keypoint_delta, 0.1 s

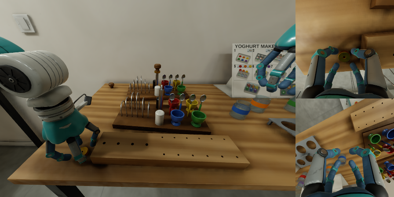R 308 93 221, 1 100 1, -36 -1 93, 34, tips 0 -23 123, 24 0 123, 0 24 123, -23 0 123. L -186 263 172, 3 100 0, 78 -2 62, 45, tips 0 29 123, 29 0 123, 0 -29 123, -29 0 123. Base. Head 0 30. Camera 283, 0 50 86, 100 0 0

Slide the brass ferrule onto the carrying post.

R500500500502500496498500504t500501499i500500500m500499500r500500500 L500505501495501495505501503t500497499i494500498m500505499r505500499 B500500500
